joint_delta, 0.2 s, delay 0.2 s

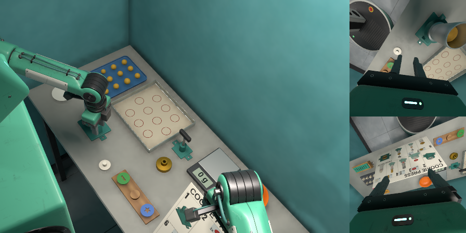R joints 65 50 -73 124 -104 97 -109, 459 -200 397, 0 0 -100, 0 100 0, 110. L joints -1 57 -34 118 45 -80 -9, 363 347 164, -1 0 -100, 79 62 -1, 32. Torso joints 896. Base. Camera 131 -398 1281, 35 48 -80, 87 -48 9

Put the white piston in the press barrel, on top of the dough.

L468358487421369502697500 B500500500
